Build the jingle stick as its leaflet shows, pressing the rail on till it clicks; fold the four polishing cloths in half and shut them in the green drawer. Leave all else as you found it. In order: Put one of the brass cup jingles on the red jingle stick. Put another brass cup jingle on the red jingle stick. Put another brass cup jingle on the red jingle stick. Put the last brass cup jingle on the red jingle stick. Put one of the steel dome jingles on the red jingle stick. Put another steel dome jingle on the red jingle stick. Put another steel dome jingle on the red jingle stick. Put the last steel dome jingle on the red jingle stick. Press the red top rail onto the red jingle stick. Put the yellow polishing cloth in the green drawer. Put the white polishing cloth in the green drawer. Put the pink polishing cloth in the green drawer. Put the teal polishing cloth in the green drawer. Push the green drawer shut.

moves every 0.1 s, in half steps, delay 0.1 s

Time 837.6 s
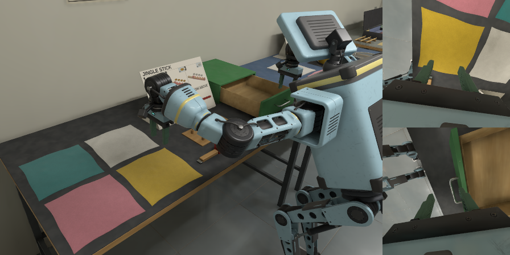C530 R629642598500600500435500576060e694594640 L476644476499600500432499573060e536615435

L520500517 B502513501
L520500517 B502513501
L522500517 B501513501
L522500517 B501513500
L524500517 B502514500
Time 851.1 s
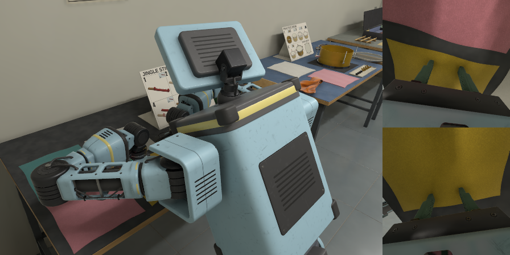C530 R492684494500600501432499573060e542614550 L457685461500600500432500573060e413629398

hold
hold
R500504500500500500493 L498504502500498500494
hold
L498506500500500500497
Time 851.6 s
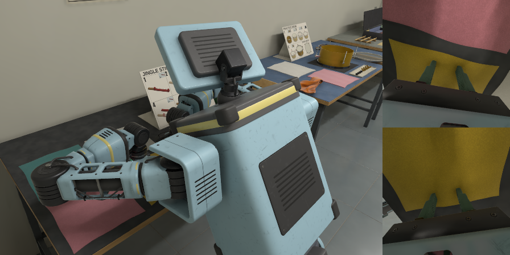C530 R492684493500600501432499573048e542614550 L457685461500600499432500573048e413629398

R500506500 L498506500502500500490
R500506500498500500494 L498506500500500500496
hold
R498506502500500500500 L500504500
L500506500
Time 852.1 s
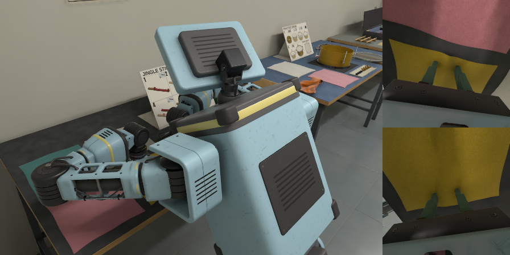C530 R492684493500600500432500573042e542614550 L457685461500600500432500573042e413629398

R500504502500500500494 L500506500500500500494
hold
R500506500
hold
R500506500500500500494 L498504500500500500493
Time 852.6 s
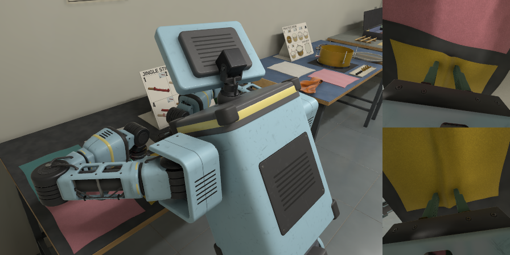C530 R492684493500600501432499573036e542614550 L457685461500600499432500573036e413629398

hold
R500506502500500500497 L500506500
hold
R500504502500500500496 L498506500500500500494
hold
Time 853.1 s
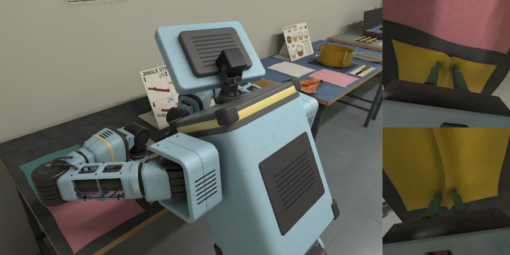C530 R492684493500600501432499573025e542614550 L457685461500600500432500573024e413629398

R500506500500500500497
hold
hold
hold
R500506502500500500496 L498506502500500500493
hold
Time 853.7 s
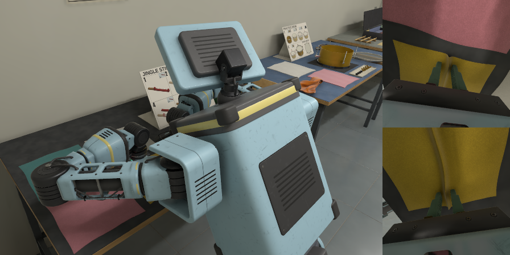C530 R492684493499600501432499573019e542614550 L457685461500600500432500573019e413629398

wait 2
R498506502500500500493 L500504500500500500494
hold
L498506500
hold
R500504502500500500496 L498506500500500500496
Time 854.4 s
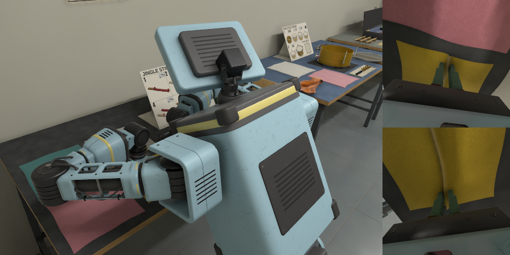C530 R492684493500600501432499573012e542614550 L457685461500600500432500573012e413629398

R500506502
R500506500500500500497 L500506500500500500497
hold
hold
hold
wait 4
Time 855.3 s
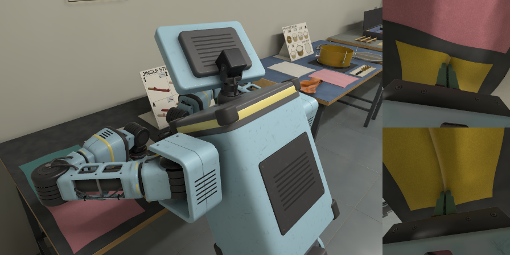C530 R492684493500600501432499573002e542614550 L457685461499600500432499573002e413629398

hold
hold
R500504500
hold
R500506500
hold
hold
hold
hold
hold
hold
hold
hold
hold
hold
hold
hold
hold
R500504500
hold
R500506500
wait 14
R500504500
hold
R500506500
hold
hold
hold
hold
hold
hold
hold
hold
R500498500 L500498498
R500490500 L500490498
R500476500 L500476500
R502464500 L500464500
R500454502 L500454500
R500450502 L500450500
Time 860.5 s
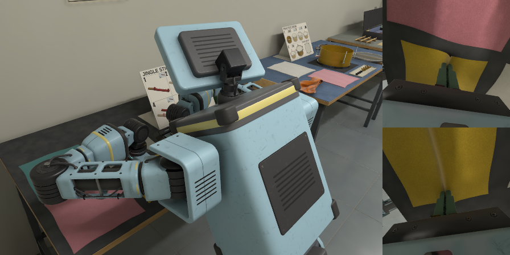C530 R492678493499600500432499573002e543611550 L457678461500600500432500573002e413626398

R500448502 L500448500
R502450500 L500450500
R502450500e506468499 L500450500e499488506
R500450500e506468497 L500450500e498472502
R500448502e506470497 L500448500e499462504
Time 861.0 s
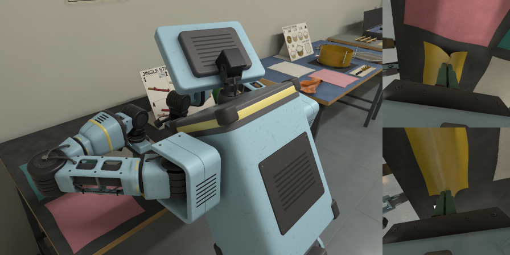C530 R492664493499600500432499573002e544603550 L457664461500600500432500573002e413619399

R500448502e506472497 L498448500e500468502
R501450506e508474499 L499450504500500498500e501474506
R501450510e510476499 L499450508
R500452516e514478502 L498452514
R499454522e516478502 L497454520
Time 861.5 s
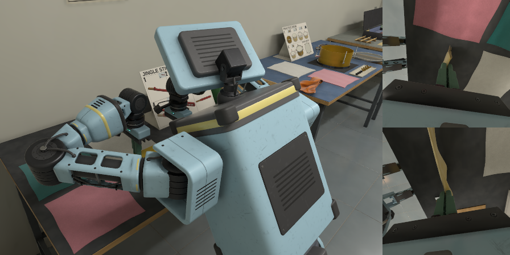C530 R492651494499600500432499573002e546597550 L457651462501600500432500573002e413613401

R498458528 L499456526e505464525
R500460532e510488501 L498460530e509454525
R500464534e519490507 L498462534e509462527
R499468538 L497466536e510470530
R499466540 L497466538e512470532
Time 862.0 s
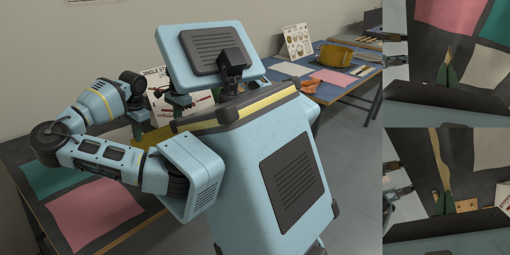C530 R491639502499600500432500573002e551592551 L457640470501600500432500573002e415603407

R499462538 L497464538e514460528
R499464538 L495464538e515464526
R499468538 L495466536500498500500e514472528
R500472532500498498500 L498472530e515472524
R499476526 L497478526e514468514
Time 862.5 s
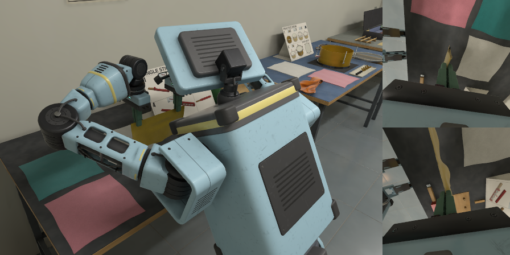C530 R491630512499600500432500573002e556589553 L456630480501600500432501573002e418595415

R500484518 L496484518e511476509
R500490512 L497490510e507486507
L497496504
R500500502 L498500502
R500500502
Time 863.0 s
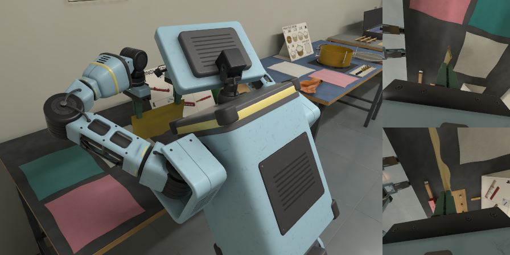C530 R491626517500600499431500573002e557588553 L456626484501600500431501573002e421589418

hold
hold
hold
hold
hold
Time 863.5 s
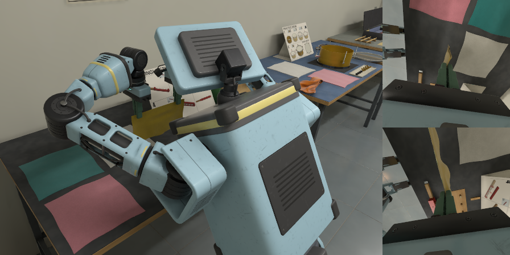C530 R491625517500600499431500573002e557588553 L456626484501600500431501573002e421589418

hold
hold
hold
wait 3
B500499500
B500497500
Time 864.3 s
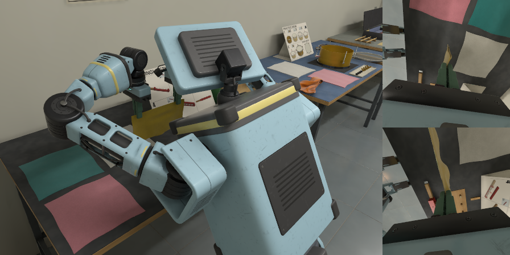C530 R491625517500600499431500573002e557588553 L456626484501600500431501573002e421589418

B500495500
B500493500
B500491500
B500489500
B500488500
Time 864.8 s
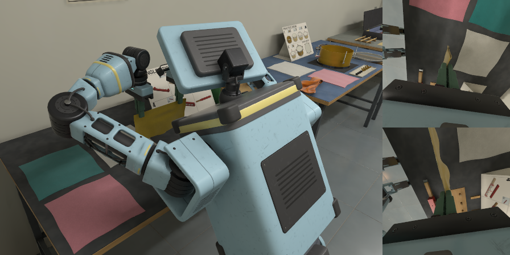C530 R493625519500600500431500573002e560588555 L458626486501600500431501573002e423589420

B500486500
B500485500
B500483500
B500481500
B500479501
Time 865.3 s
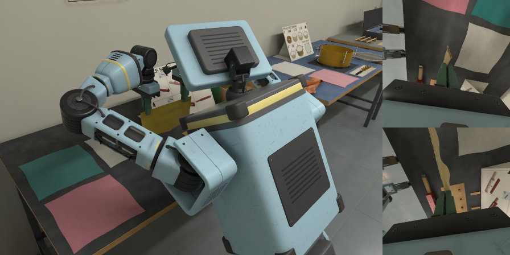C530 R499625524500600500431500573002e565588560 L464626492501600500431501573002e429589425

B500478501
B500476500
B500475500
B500473500
B500472500
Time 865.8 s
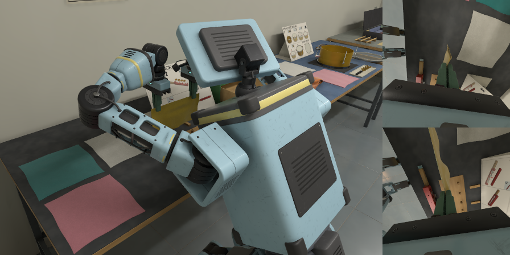C530 R509625534500600500431500572002e577588571 L474626501501600500431501573002e440589436

B500471500
B500469500
B500468501
B500467501
B501466500
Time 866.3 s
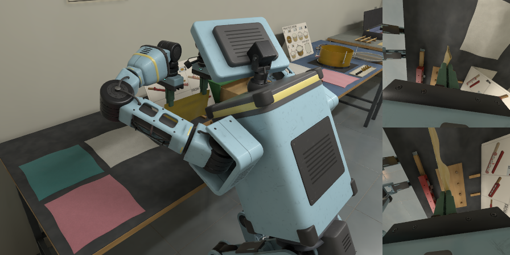C530 R520625544500600499431500572002e586588580 L485626511501600500431501573002e450589445

B501465500
B500464500
B500463500
B500463500
B500462501
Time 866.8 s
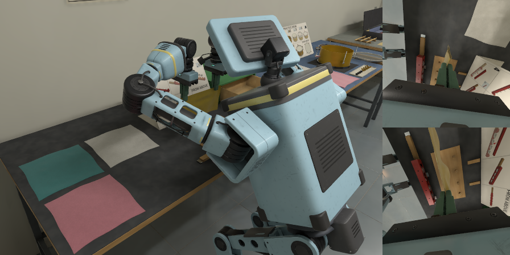C530 R535625559500600500431500572002e603588596 L501626526501600500431501573002e467589461

B500461501
B500461500
B500461500
B500460500
B500459501
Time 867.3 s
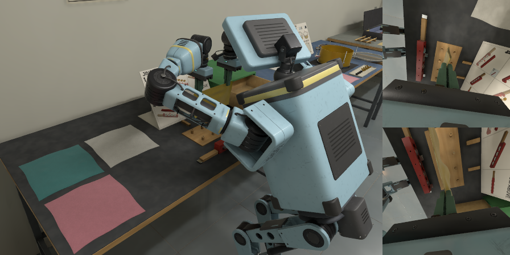C530 R551625573500600500431500572002e619588611 L516626541501600500431501572002e483589476

B500460501
B500460500
B500460500
B500460500
B500460501
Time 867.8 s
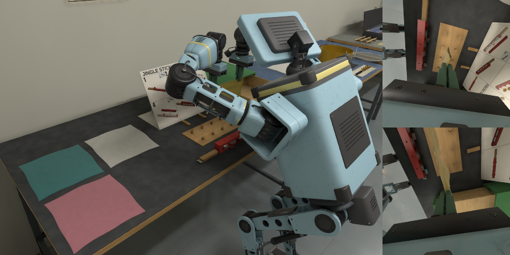C530 R567625588500600499431500572002e635588626 L532626556501600500431501572002e499589491

B500460501
B500460500
B500460500
B501461500
B501462500
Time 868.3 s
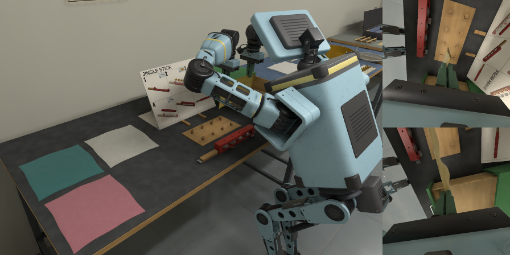C530 R583625604500600499431500572002e651588641 L548626571501600500431501572002e515589506

B500463500
B500464501
B500465501
B500465500
B500466500
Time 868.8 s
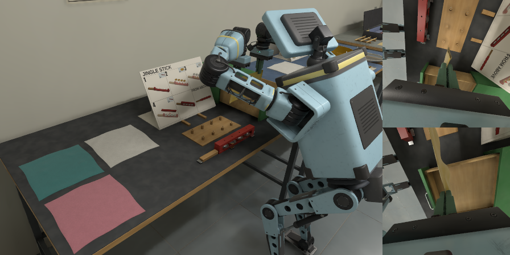C530 R596625616500600499431500572002e662588653 L561626583501600500431501572002e527589517

B500467500
B500468500
B500470500
B500471501
B500472501
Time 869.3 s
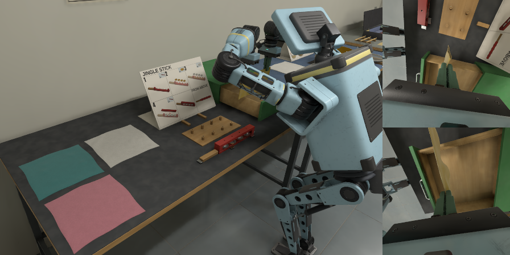C530 R609625628500600499431500572002e675588665 L574626596501600500431501572002e540589529

B500473500
B500475500
B500476500
B500478500
B500480500
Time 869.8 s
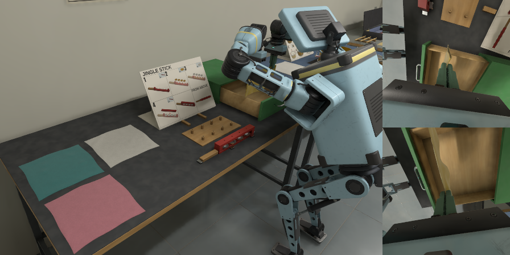C530 R620625639500600499430500572002e687588676 L586626606501600500431501572002e552589540

B500481500
B500483501
B500485501
B500486500
B500488500
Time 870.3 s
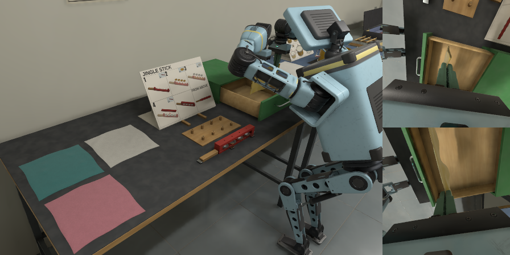C530 R626625645500600499430500572002e692588682 L592626612501600500430501572002e557589545

B500490500
B500492500
B500494500
B500495500
hold
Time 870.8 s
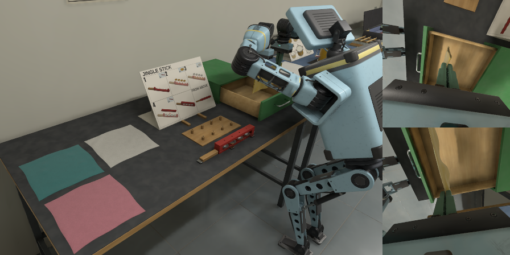C530 R630625649500600499430500572002e696588686 L596626616501600500430501572002e561589549

hold
hold
hold
hold
R500500500500500500500 L500500500500500500500
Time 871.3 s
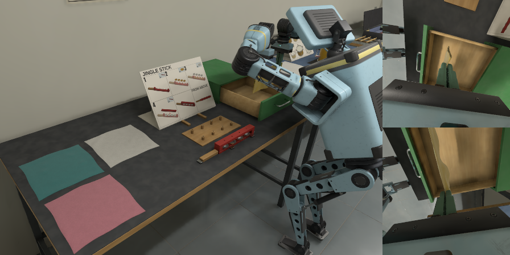C530 R630625649500600499430500572002e697588686 L596626616501600500430501572002e562589549

R500500500 L500500500
R498502502 L497502504
R493506507502504500500 L493504507500502502500
R486508516 L486508514499504504500
R479510523 L481510524
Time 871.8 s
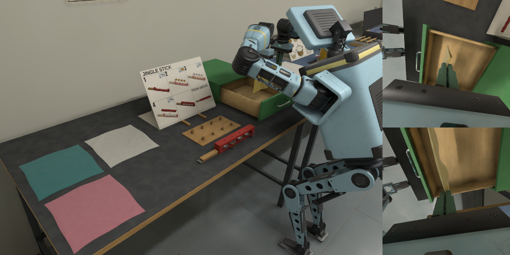C530 R630626650500600500431500572002e696588686 L596626617501600500431500572002e562590550

R474512529 L476512529
R472514533 L470514532
R469516534 L467514536500500500500
R469516536 L469514536
R469514536 L469516536
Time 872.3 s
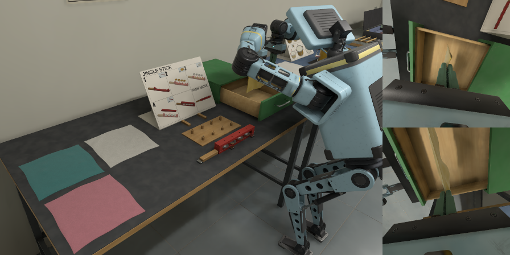C530 R622630659500600500432500573002e692592685 L588629626500600500432500573002e563593556

R469514536e485504494 L469516536e507504521
R469516536e485504492 L469514534e507502521
R469514536 L469514536e509506523
R471516535 L469516536e509508523
R469516536 L469514536
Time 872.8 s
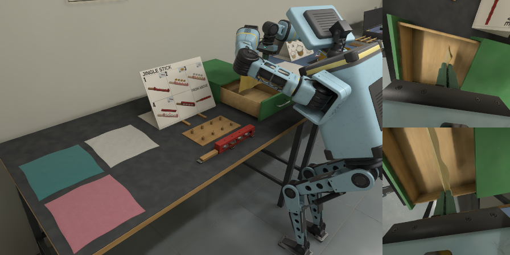C530 R613633669500600500431500573002e687595683 L579634636500600500432500573002e565595563

R469514536 L469514536
R469516536 L469514536
R469520534 L471518535
R472524533 L472524533
R477530525 L476530527
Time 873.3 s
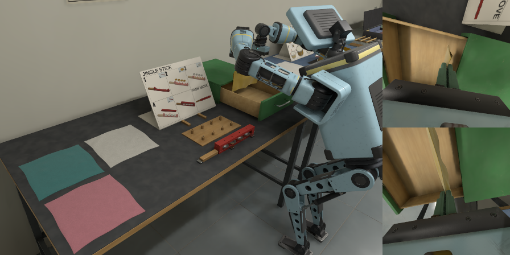C530 R605638679500600500431500573002e680598680 L571638646500600500432500573002e569598571

R484538518 L484538518
R491540511 L492540511
R497536504 L497534504
R500526500e502504502 L498526500e496504499
R502518500e502502502 L500518500e497502496
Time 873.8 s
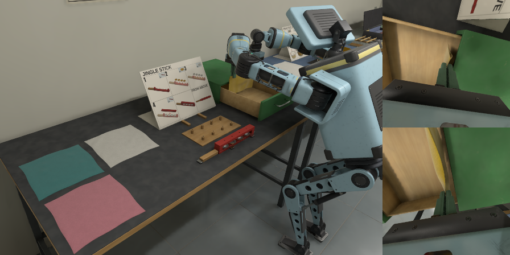C530 R602647682500600500431499573002e679603680 L568647650500600500432500573002e569602573

R502516498 L502516498
R505520495 L505520495
R509522491 L507522491
R512520485 L512522487
R514520484502500502500 L516522482502500500500
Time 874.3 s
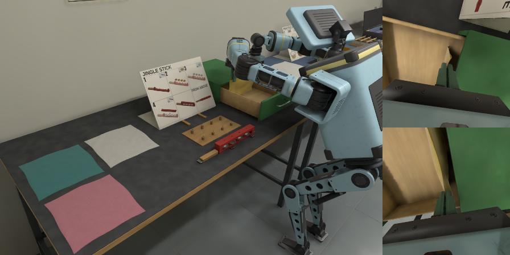C530 R603653681499600500431499573002e681605682 L569653648500600500432500573002e567605571

R518522482505500505500 L519522480505500505500
R519522480507500507500 L519522480509500507500
R519522480507502509500 L519524480509500507500
R519524478509500509500 L519524480507500507500
R519524478509500507500e524500513 L519524480507500509500
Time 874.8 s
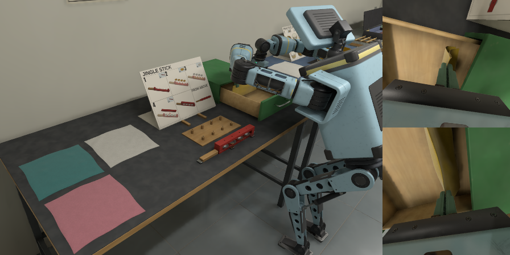C530 R607659676494600505432492573002e687607686 L574659643495600506432492573002e563607564

R519522480507500507500e519498511 L519524480509500509500e489500474
R518520482507500507500 L517524480509500507500
R519522480509500507500 L518522482509500507500
R519526480509500507500 L519526480507500507500
R517524480507500509500 L517524480507500507500
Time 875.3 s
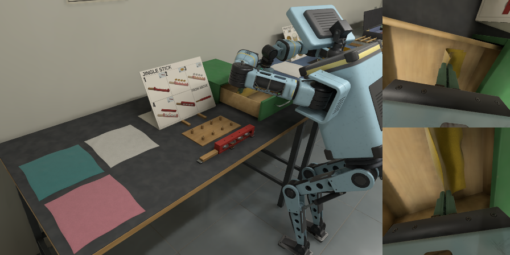C530 R613666670486598515433480571002e693609690 L579666638486598514433480572002e559609557

R519524480507500509500 L519524480509500507500
R519522480509500507500 L519524480509500507500
R519522478509500507500 L519524480507500509500
R517524480507500507500 L519524480507500509500
R516522482507500507500 L516522482507500507500
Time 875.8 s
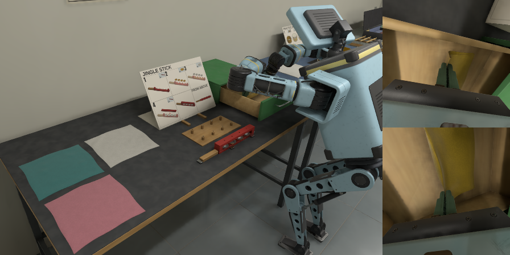C530 R618672665479595522435470570002e696611691 L584672633480596521435471570002e558612553

R516520484507500507500 L514520484507500505500
R514518484505500507500e502500500 L512518483505500505500
R512516487503500504500 L512516487503500504500
R509512491 L509512491
R507508495 L507508495
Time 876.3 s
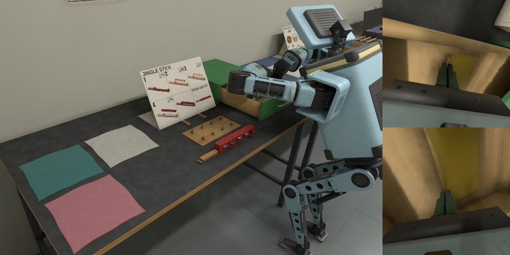C530 R622678660474593527437462567002e697612691 L588678628475593527437463568002e557615551

hold
L500502498
hold
L500500500
R500500500500500500522 L500500500500500500522
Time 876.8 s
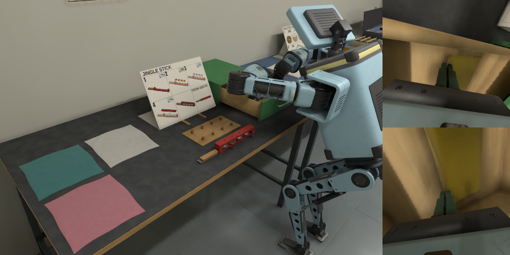C530 R623678660474593527437462568002e697613692 L589679627475593527437463568002e557615551

hold
hold
L500506500500500500500
hold
R505502495500500498500 L502500498
R509494491 L505490493
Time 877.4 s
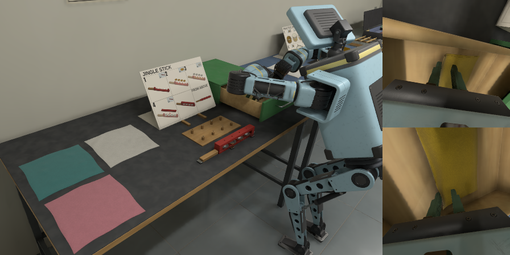C530 R623677660474592528437462567024e697612692 L589678627474593527437463568024e557615551

R512478485497500496500 L509474489498500498500e499476494
R512456485493502493536 L514454488493500493536e499468494
R509440491486502486500 L509438491486500486500e501466496
R504430499480500481500 L503430496480500481500e504464503
R500422502479498479500 L500424500479500479500
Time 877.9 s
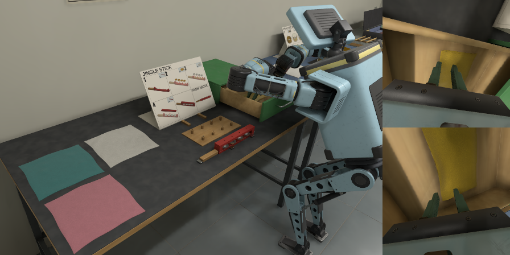C530 R625669657480595522435470570043e698608691 L591669625480595522435470570024e557609550

R500420500477500479500 L500420500477500479500
R503424496479500479500 L504422497478500481500
R505424495482500484500 L509422493482500484500
R509434491489500489500 L509432489487500488500e511464508
R511446489 L509446489
